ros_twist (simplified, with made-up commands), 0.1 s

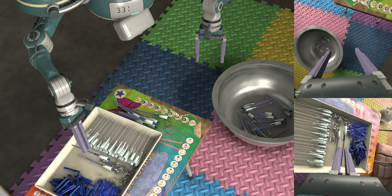R 540 -248 388, 45 16 -88, 75 -60 28, 9. L 291 267 416, 16 -4 -99, -40 -92 -2, 80. Camera 1512 -223 1709, -64 13 -76, 25 97 -5

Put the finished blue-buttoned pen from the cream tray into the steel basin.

right_twist: {linear: {x: -0.047, y: 0.099, z: 0.030}, angular: {x: 0.23, y: 0.15, z: -0.18}}
right_gripper: {position: 0.007}
left_twist: {linear: {x: 0.034, y: -0.037, z: 0.000}, angular: {x: -0.19, y: 0.04, z: 0.26}}
left_gripper: {position: 0.040}
